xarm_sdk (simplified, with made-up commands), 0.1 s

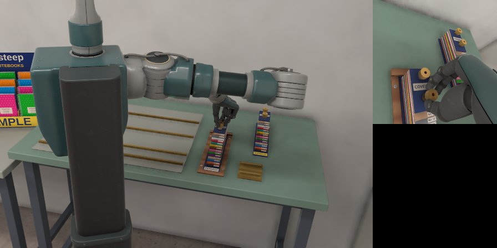R 334 -467 90, 2 2 -100, 47 -88 -1, 12, tips 14 32 124, 24 59 126, 6 60 125, -10 43 56, -22 42 51. Base. Camera -854 7 768, 84 -24 -48, -25 -97 4
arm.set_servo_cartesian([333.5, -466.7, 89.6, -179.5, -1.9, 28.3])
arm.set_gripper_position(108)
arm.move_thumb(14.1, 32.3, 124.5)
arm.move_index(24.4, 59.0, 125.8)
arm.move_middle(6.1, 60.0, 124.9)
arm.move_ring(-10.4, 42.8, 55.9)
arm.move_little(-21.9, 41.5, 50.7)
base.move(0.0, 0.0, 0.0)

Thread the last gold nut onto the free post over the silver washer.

arm.set_servo_cartesian([333.8, -466.9, 85.1, -179.5, -1.9, 28.3])
arm.set_gripper_position(0)
arm.move_thumb(16.5, 45.1, 120.4)
arm.move_index(23.0, 51.4, 123.1)
arm.move_middle(5.9, 55.4, 122.8)
arm.move_ring(-10.6, 43.1, 55.7)
arm.move_little(-21.4, 41.5, 50.7)
base.move(0.1, -0.1, 0.0)
